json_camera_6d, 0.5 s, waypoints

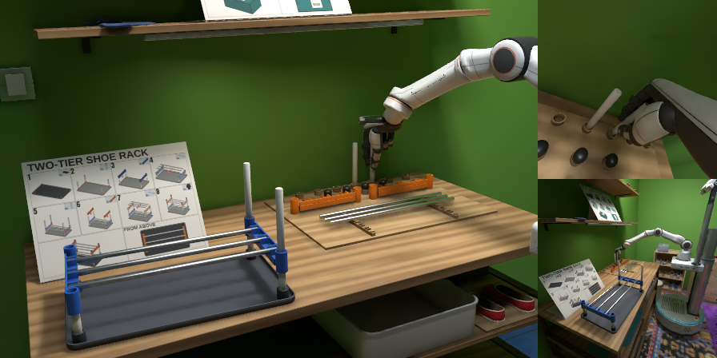R 355 -59 1905, 1 89 46, -16 -45 88, 6, tips 22 51 177, 34 78 178, 9 80 178, -14 57 93, -30 55 83. Base. Camera 602, -4 -96 -29
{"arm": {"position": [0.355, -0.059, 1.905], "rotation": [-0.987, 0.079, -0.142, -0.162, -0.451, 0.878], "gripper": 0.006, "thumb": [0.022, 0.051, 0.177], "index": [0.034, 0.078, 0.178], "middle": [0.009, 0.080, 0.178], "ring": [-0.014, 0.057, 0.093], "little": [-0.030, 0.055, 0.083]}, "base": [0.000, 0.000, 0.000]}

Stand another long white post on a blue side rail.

{"arm": {"position": [0.365, -0.116, 1.858], "rotation": [-0.987, 0.085, -0.140, -0.163, -0.454, 0.876], "gripper": 0.000, "thumb": [0.022, 0.062, 0.173], "index": [0.033, 0.074, 0.176], "middle": [0.008, 0.075, 0.175], "ring": [-0.014, 0.058, 0.085], "little": [-0.030, 0.057, 0.076]}, "base": [0.000, 0.000, 0.000]}
